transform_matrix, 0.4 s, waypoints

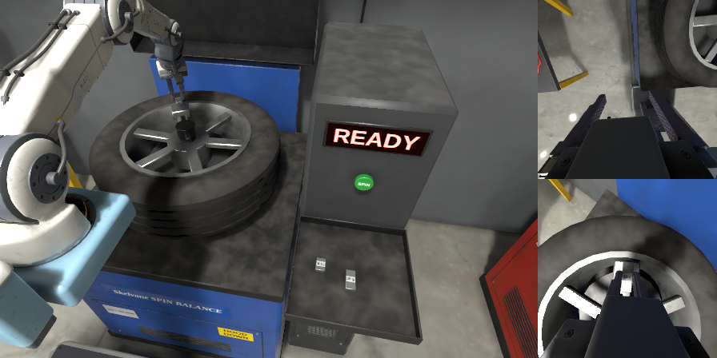R 935 -80 47, 29 17 -94, 51 -86 0, 19. L 645 294 255, 0 0 -100, 0 -100 0, 80. Camera 62 -552 570, 71 14 -69, 19 -98 0
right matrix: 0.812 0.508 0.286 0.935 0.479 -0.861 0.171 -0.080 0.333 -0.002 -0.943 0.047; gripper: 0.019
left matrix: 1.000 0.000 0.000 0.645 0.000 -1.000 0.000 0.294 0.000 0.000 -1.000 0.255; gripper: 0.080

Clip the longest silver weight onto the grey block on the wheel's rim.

right matrix: 0.810 0.509 0.293 0.939 0.478 -0.861 0.173 -0.075 0.340 0.000 -0.940 0.031; gripper: 0.000
left matrix: 1.000 0.000 -0.001 0.645 0.000 -1.000 0.000 0.294 -0.001 0.000 -1.000 0.256
